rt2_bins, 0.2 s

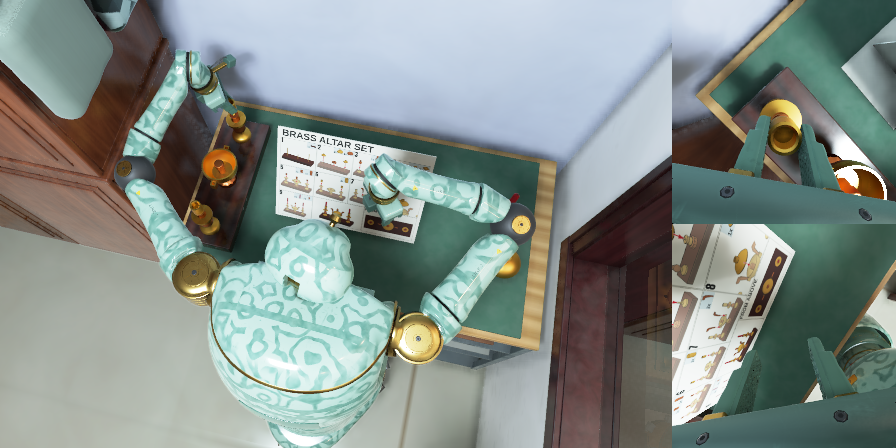R 400 -101 266, 0 -1 -100, -76 -65 0, 47. L 627 384 218, 18 -24 -95, -81 -59 0, 28. Base. Camera -72 -143 1444, 33 11 -94, 26 -96 -2

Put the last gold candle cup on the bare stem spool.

0 128 128 128 128 128 128 146 129 128 124 128 128 128 255 128 128 128
